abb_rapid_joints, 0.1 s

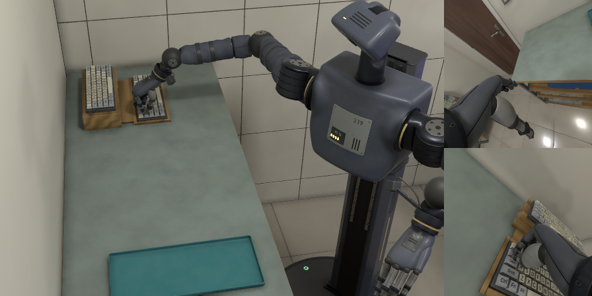R joints 104 127 -109 86 84 -45 -4, 210 -758 38, 1 -1 -100, 80 -60 2, 0, tips 13 39 124, 17 50 125, 6 43 73, -9 40 64, -22 39 58. L joints 79 84 -59 125 76 -79 41, 459 355 222, 0 0 -100, -100 0 0, 96, tips 15 12 123, 21 -106 124, 4 -106 125, -13 -107 122, -28 -104 102. Torso joints 684. Base. Camera 1396 695 1284, -59 -54 -61, -68 74 1
T_ROB_R: MoveAbsJ [104.5,127.4,-108.5,85.8,84.3,-44.8,-4.2], vmax, fine, tool0;
T_ROB_R: g_MoveTo 0.0;
T_ROB_R: Set_thumb [13.1,38.8,124.1];
T_ROB_R: Set_index [16.8,50.2,125.2];
T_ROB_R: Set_middle [6.4,43.2,72.7];
T_ROB_R: Set_ring [-9.5,40.0,64.4];
T_ROB_R: Set_little [-21.5,39.1,57.7];
T_ROB_L: MoveAbsJ [79.2,83.6,-59.3,124.9,76.2,-79.0,41.3], vmax, fine, tool0;
T_ROB_L: g_MoveTo 96.0;
T_ROB_L: Set_thumb [15.1,12.0,123.1];
T_ROB_L: Set_index [21.1,-105.7,124.2];
T_ROB_L: Set_middle [4.0,-106.2,125.3];
T_ROB_L: Set_ring [-12.5,-106.9,121.5];
T_ROB_L: Set_little [-28.1,-104.4,102.2];
Set_torso [683.8];
Set_base [0.0,0.0,0.0];

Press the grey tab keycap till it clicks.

T_ROB_R: MoveAbsJ [105.3,127.7,-107.8,86.0,83.9,-46.8,-4.5], vmax, fine, tool0;
T_ROB_R: Set_thumb [15.0,41.1,123.8];
T_ROB_R: Set_index [17.6,45.2,123.5];
T_ROB_R: Set_middle [6.4,43.3,72.1];
T_ROB_R: Set_little [-21.4,39.1,57.5];
T_ROB_L: MoveAbsJ [79.2,83.4,-59.3,125.0,76.2,-79.2,41.4], vmax, fine, tool0;
Set_base [0.1,0.0,0.0];
